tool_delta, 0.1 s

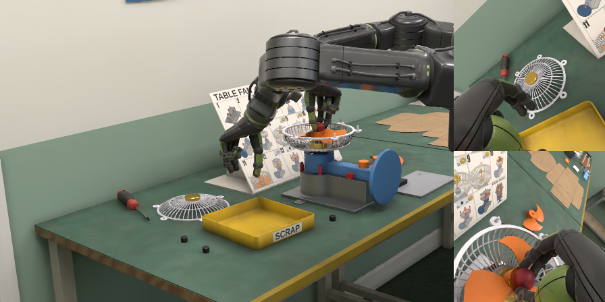R 219 365 1640, 1 100 0, 60 -1 80, 22, tips 15 29 124, 24 66 125, 6 65 125, -10 42 56, -22 41 51. L 21 422 1456, 0 100 1, 73 0 -68, 54, tips 15 -12 124, 24 -81 125, 6 -81 125, -10 -41 66, -21 -39 59. Base. Camera 557, -1 25 97, 100 5 0

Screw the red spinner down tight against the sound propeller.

R500500499500500497485t501509498i499495499m500496499r500500500l500500500 L500500500500500500501t500501500i500499500m500500500r500500500l500500500 B500500500
